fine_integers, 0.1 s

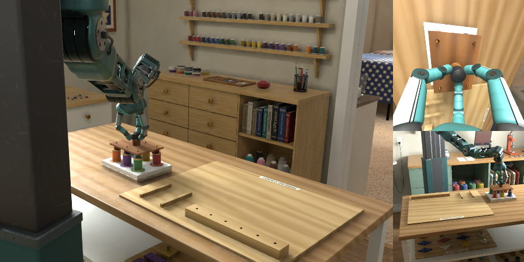R 630 210 967, 22 -1 -97, 68 -72 16, 27, tips 0 -23 152, 18 10 151, -18 11 151. Base. Camera -633 -582 1404, 88 39 -27, 42 -91 2
62969,21017,96730,28133,11372,3152,2700,0,-2326,15175,1804,1042,15074,-1846,1066,15125,0,0,0

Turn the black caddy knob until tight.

62977,21025,96729,29604,4389,2702,1244,0,-1559,14859,982,558,14698,-1020,579,14749,-8,1,-2
